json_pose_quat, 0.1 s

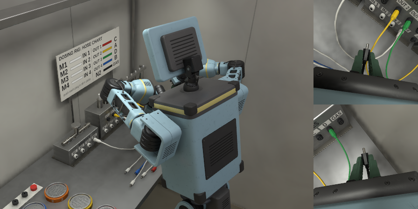R 550 -467 145, 50 -12 -86, -14 -99 5, 15. L 409 -35 154, 42 24 -87, 62 -78 9, 15. Base. Camera -768 1066 1218, 59 -62 -51, -70 -71 4
{"right": {"position": [0.550, -0.467, 0.145], "rotation": [0.044, 0.962, -0.061, 0.264], "gripper": 0.015}, "left": {"position": [0.409, -0.035, 0.154], "rotation": [0.043, -0.909, -0.330, -0.249], "gripper": 0.015}, "base": [0.000, 0.000, 0.000]}

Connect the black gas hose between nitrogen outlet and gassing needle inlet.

{"right": {"position": [0.569, -0.464, 0.142], "rotation": [0.048, 0.963, -0.029, 0.263], "gripper": 0.000}, "left": {"position": [0.444, -0.073, 0.155], "rotation": [-0.015, -0.919, -0.298, -0.257], "gripper": 0.000}}
